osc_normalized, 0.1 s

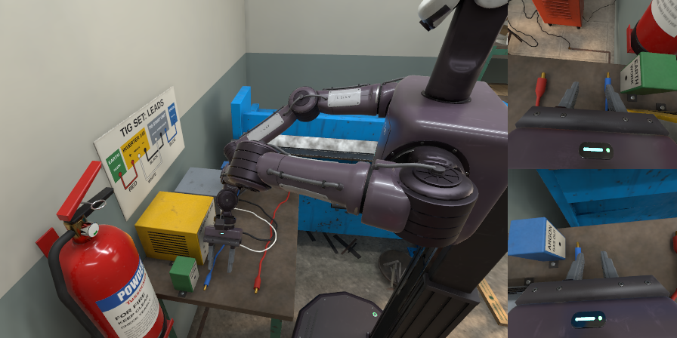R 598 -238 55, 16 -59 -79, -97 -25 -1, 31. L 481 210 56, -15 60 -79, 97 25 0, 50. Base. Camera 182 605 756, 34 -75 -57, -91 -41 -1

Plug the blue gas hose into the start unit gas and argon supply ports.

[0.000, 0.001, -0.008, 0.002, 0.012, -0.001, -0.29, 0.000, 0.004, -0.009, 0.010, -0.005, 0.000, -0.64, 0.000, 0.000, 0.000]
